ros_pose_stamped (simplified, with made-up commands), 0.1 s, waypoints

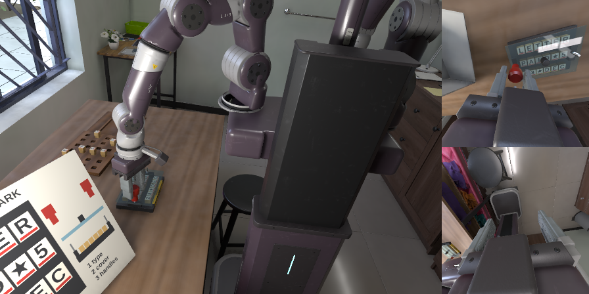R 306 -167 280, 0 0 -100, 0 -100 0, 94. L -112 456 80, 0 0 -100, 92 -40 0, 37. Base. Camera -739 223 661, 84 1 -54, 8 -99 10
right_pose: {position: {x: 0.3057, y: -0.1668, z: 0.2797}, orientation: {x: 1.000, y: 0.000, z: 0.000, w: 0.000}}
right_gripper: {position: 0.0940}
left_pose: {position: {x: -0.1121, y: 0.4563, z: 0.0800}, orientation: {x: 0.836, y: 0.548, z: 0.001, w: 0.001}}
left_gripper: {position: 0.0366}
base: {forward: 0.0000, left: 0.0000, turn_left: 0.000}

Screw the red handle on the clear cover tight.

right_pose: {position: {x: 0.3062, y: -0.1672, z: 0.2795}, orientation: {x: 1.000, y: 0.000, z: 0.000, w: 0.000}}
left_pose: {position: {x: -0.1117, y: 0.4568, z: 0.0804}, orientation: {x: 0.680, y: 0.733, z: 0.001, w: 0.001}}
left_gripper: {position: 0.0376}
base: {forward: -0.0001, left: -0.0002, turn_left: 0.000}
